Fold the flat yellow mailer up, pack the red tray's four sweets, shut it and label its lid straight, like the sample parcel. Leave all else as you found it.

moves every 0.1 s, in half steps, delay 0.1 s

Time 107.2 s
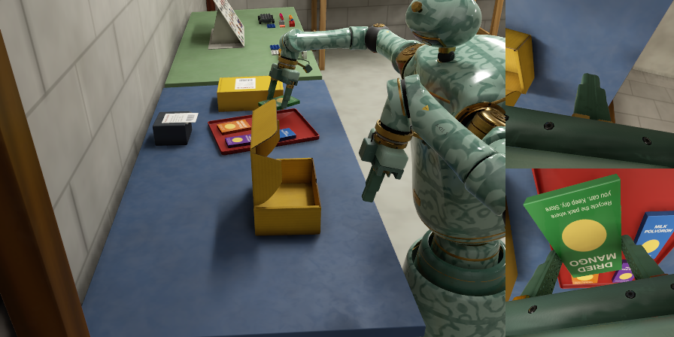C530 R512670668471594482553500415077e601620678 L548640462474597499501500400000e597611404

R515452448500508500500
R514476425500512500500
R515492411500512500500
R516498402498512500500
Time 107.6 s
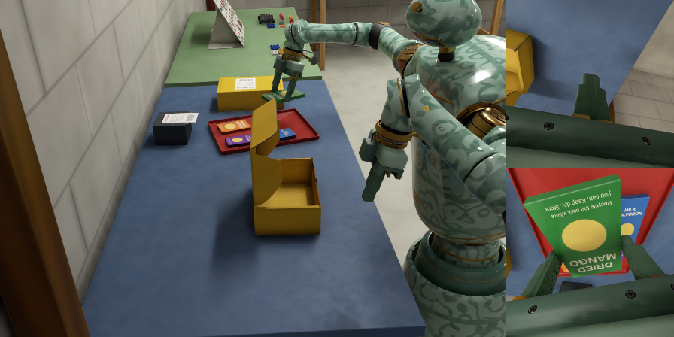C530 R515661655470594485546501411077e603619678 L548640462474597499501500400000e597611404

R517500400498514500500
R517500398498514500500
R517500400500512500500
R517500400500514500500e449504491
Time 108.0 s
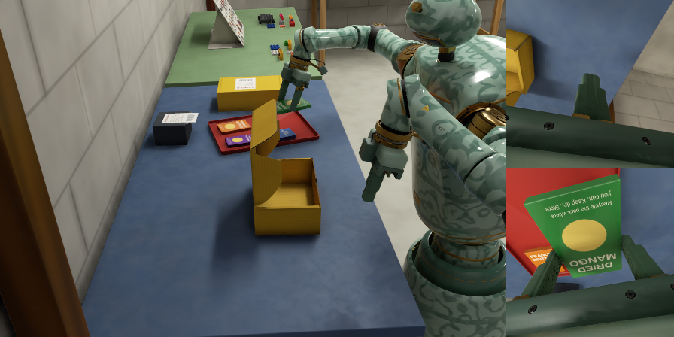C530 R519662633468594488537501407077e599620678 L548640462474597499501500400000e597611404

R515498401498514498500e440504486
R515496401498514498500
R517500400498514498500
R517500400498514500500
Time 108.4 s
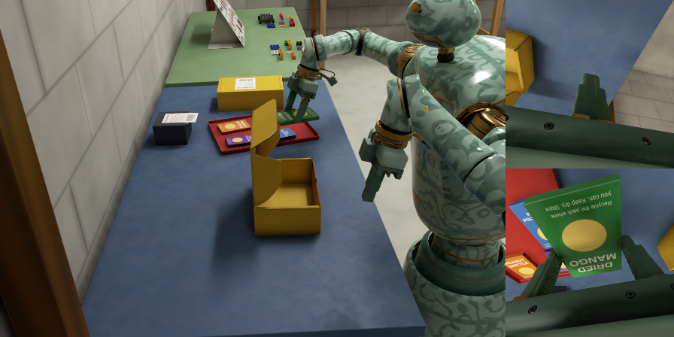C530 R523662611467594491527501404077e586621675 L548640462474597499501500400000e597611404

R517500398498514500500
R517500400500514500500
R518498402500514500500
R517498408498512500500
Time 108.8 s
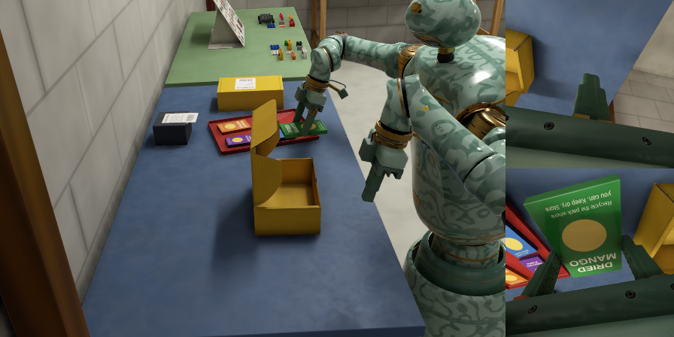C530 R526662589466594495517501401077e565621664 L548640462474597499501500400000e597611404

R510498445
R504498481
hold
hold
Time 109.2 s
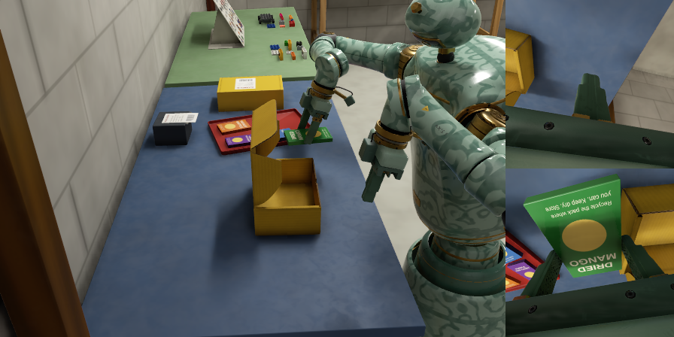C530 R528662579466594496513500401077e554618654 L548640462474597499501500400000e597611404

R500500502500502500500
R501500494
R495500460500506500500
R489500422500510500500
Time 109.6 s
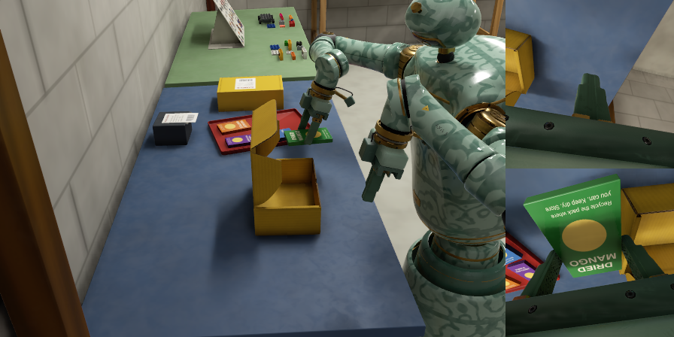C530 R528662578466594496511500401077e553618653 L548640463474597499501500400000e597611404

R487500404500512500500e437482405
R487500404500512500500e445486399
R484500409498512500500
R477502413498510500500
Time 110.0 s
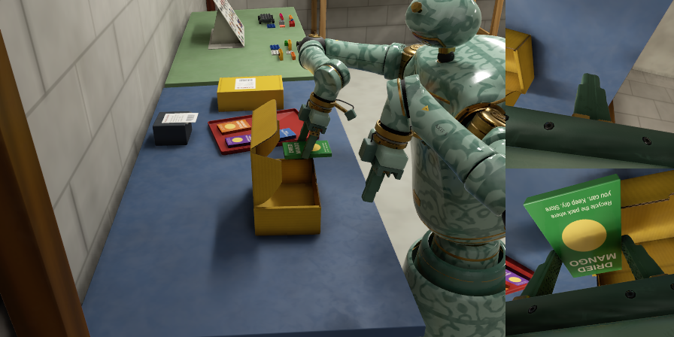C530 R525662558466594500502501400077e540614633 L548640462474597499501500400000e597611404

R458502421498506500500
R440502433
R434510443e487532441
R440522450e491540449
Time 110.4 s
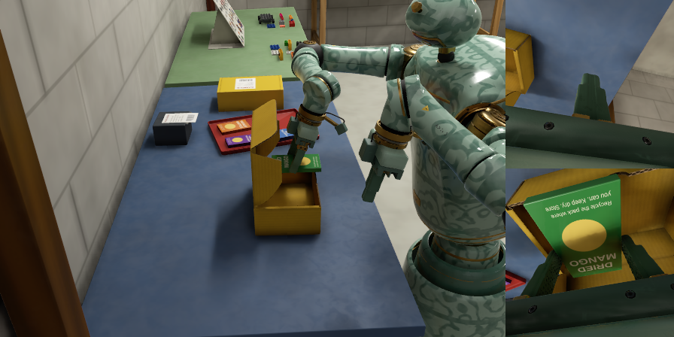C530 R515664541466594501498501400077e535614615 L548640462474597499501500400000e597611404

R464550465e496550464
R487580478e500564480
R497592486e503570487
R500584490500500500500e508562488
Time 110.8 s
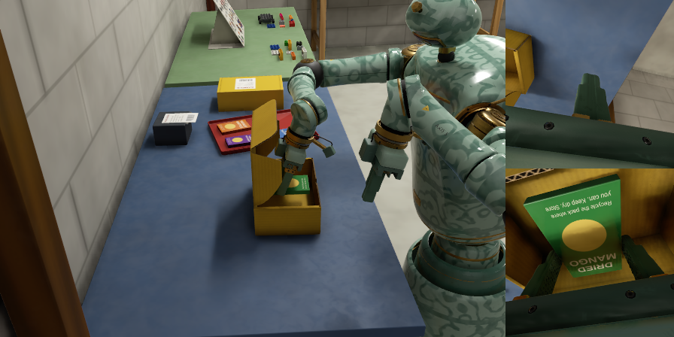C530 R508677534466594501498500400077e533625606 L548640462474597499501500400000e597611404

R503562493
R502536498
R500516502
hold
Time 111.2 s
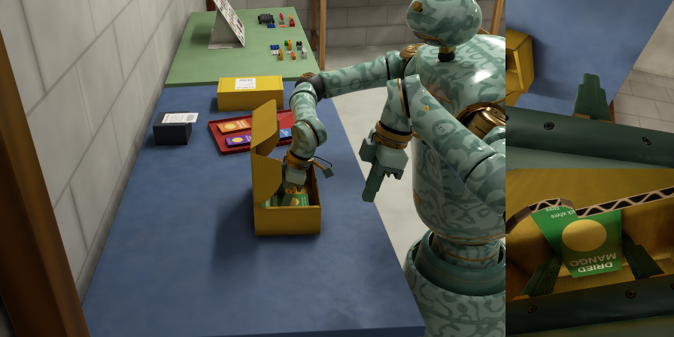C530 R508688532466594501498500400077e535635604 L548640462474597499501500400000e597611404

hold
R500500502500500500520
R502494502
R507474503
R513452505
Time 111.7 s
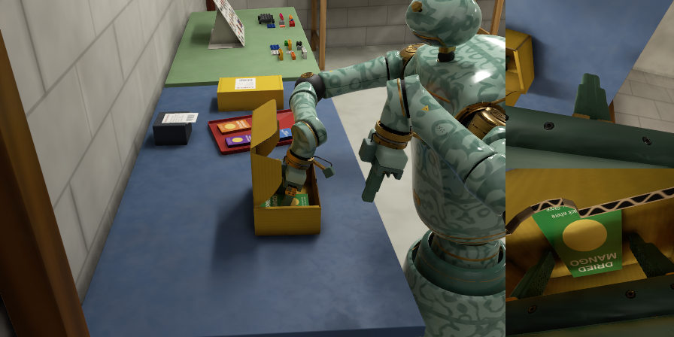C530 R508687533466594501498500400097e535634604 L548640462474597500501500400000e597611404

R526430509
R537414512
R542410515
R542416522
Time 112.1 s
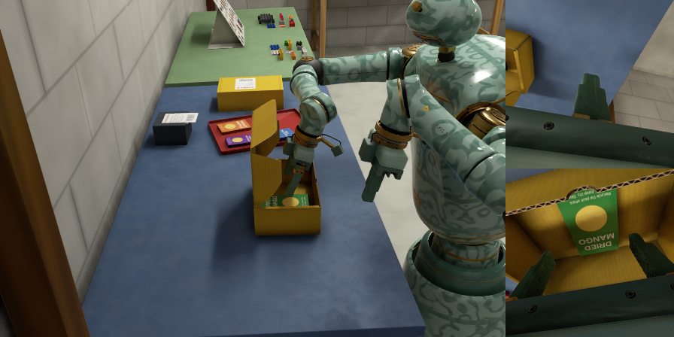C530 R514671535465594501498500400097e534623607 L548640462474597500501500400000e597611404

R536442545500498498500e508454545
R530470573500496498500e514482573
R526490591500496500500e520500592
R524498599502494500500e529504598
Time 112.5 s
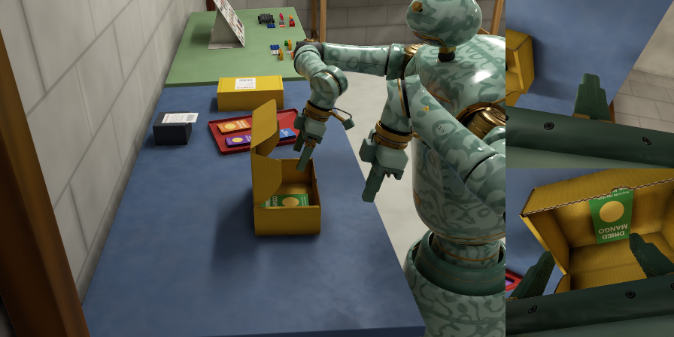C530 R522661547465594500500499400097e535613617 L548640462474597500501500400000e597611404

R522502602502494498500e539512602
R522504604502496498500e549516602
R519506604502496500500e558518600
R511502600502494500497e566524598
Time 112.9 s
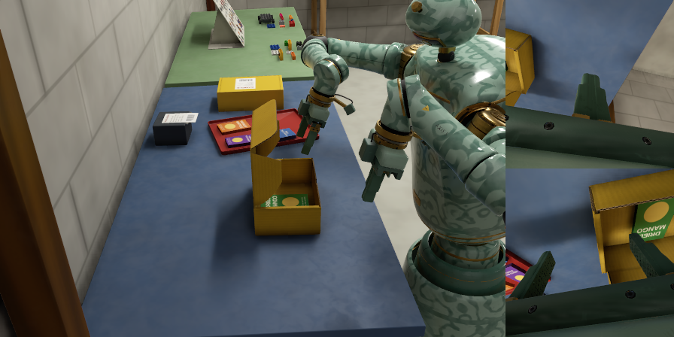C530 R526661569466594498504500400097e543615639 L548640462474597500501500400000e597611404

R494502597502492500496e572526589
R474502598502492500500
R462500596500494500500
R455500594500494500500
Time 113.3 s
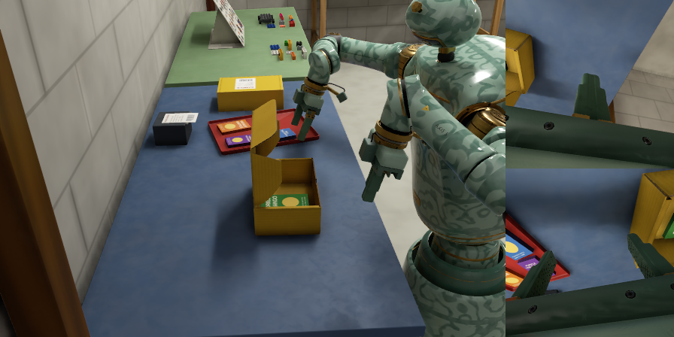C530 R523662590466594496510500401093e559621659 L548640462474597500501500400000e597611404

R452500592502492500500
R452498592502492500497
R454498590502492500500
R454498590500492502497
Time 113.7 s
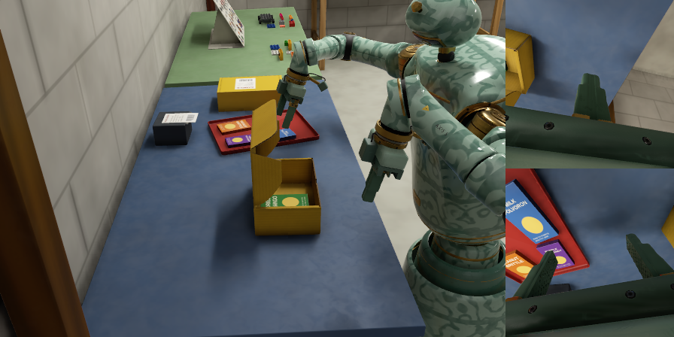C530 R512661610467594494516500401090e573623669 L548640462474597500501500400000e597611404

R454500592500492502500
R454500592502492502500
R454498590502492500500
R454498590500492500497
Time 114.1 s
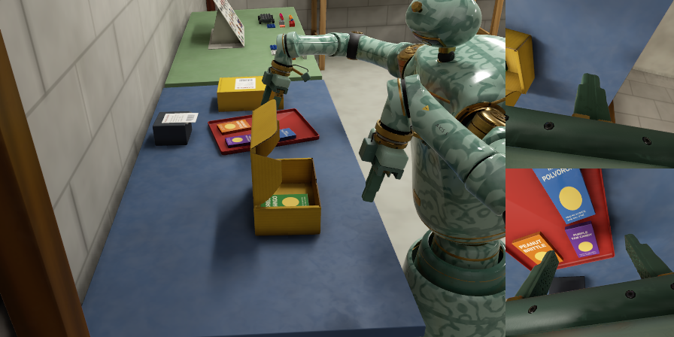C530 R502662630467594492522500402087e580624672 L548640462474597500501500400000e597611404

R452498590500492502496
R452498590500492502500
R453500586502492502500
R454508580502492502500
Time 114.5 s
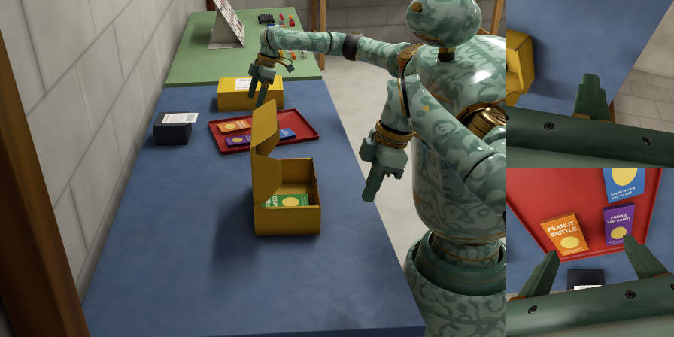C530 R491661650467594490528499404083e579625672 L548640462474597500501500400000e597611404

R456534552
R461556521502498500500
R476542503
R491514498
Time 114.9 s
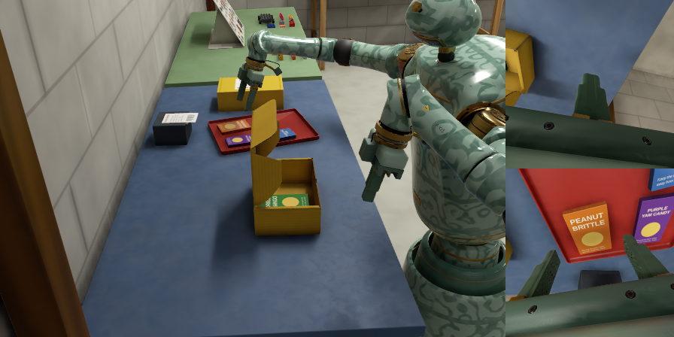C530 R482670660468594489532500405083e572628668 L548640462474597499501500400000e597611404

hold
hold
hold
hold
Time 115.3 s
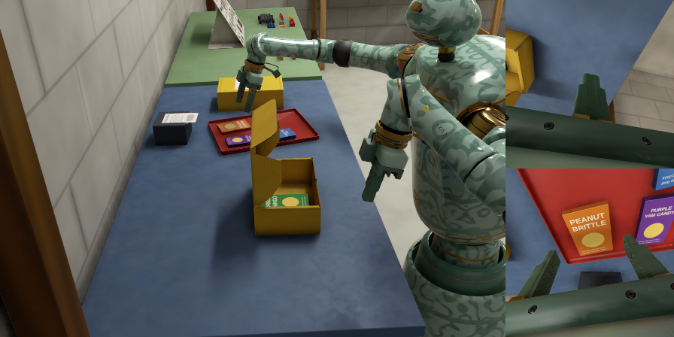C530 R482670660468594490531500405083e571629667 L548640462474597500501500400000e597611404

R476530491
R453560483
R457566483
R475556489
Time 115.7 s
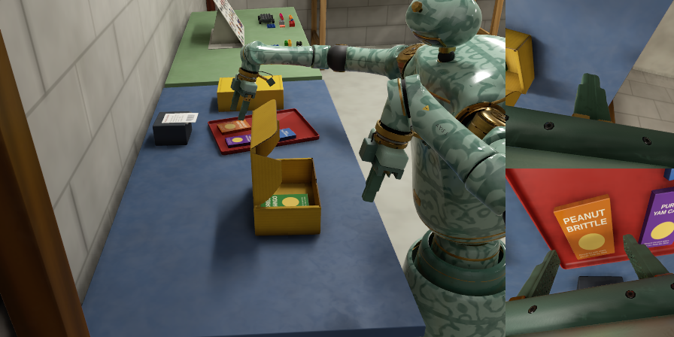C530 R475679657468594489532500405083e567632664 L548640462474597499501500400000e597611404

R489546494
R496538499
R498522498
hold
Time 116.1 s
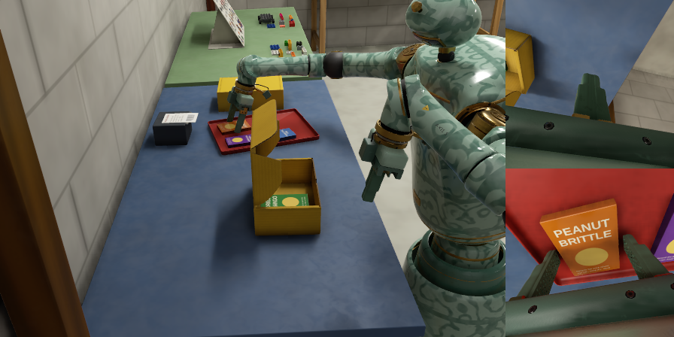C530 R473688656468594489531500405083e563636660 L548640462474597500501500400000e597611404

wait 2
R502498500
R502496500500500500490
hold
R500496500
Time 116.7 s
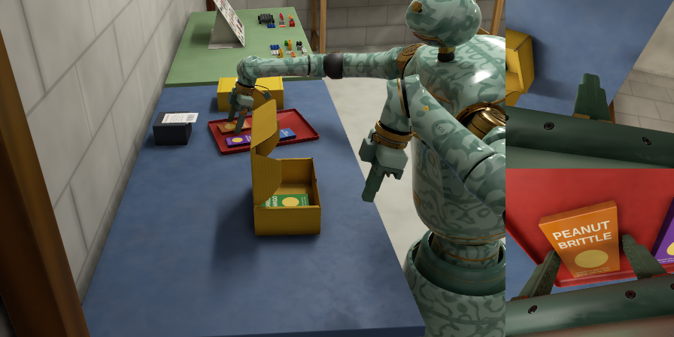C530 R473688656468594489531500405073e563636660 L548640462474597500501500400000e597611404

hold
hold
hold
R500498500500500500497
R500498500500500500496
